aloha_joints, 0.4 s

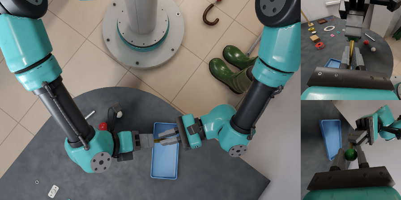R joints -11 51 77 45 54 -28, 695 7 957, 1 83 -56, -19 56 81, 31. L joints 3 52 85 78 62 28, 690 62 936, 24 -96 -15, -94 -19 -27, 11. Camera 651 25 1759, -10 0 -100, 4 100 0
[0.051, 0.902, 1.480, 1.362, 1.076, 0.495, 0.12, -0.187, 0.889, 1.340, 0.784, 0.942, -0.484, 0.33]

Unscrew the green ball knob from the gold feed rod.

[0.053, 0.905, 1.480, 1.370, 1.083, 0.492, 0.00, -0.183, 0.889, 1.340, 0.791, 0.947, -1.347, 0.22]
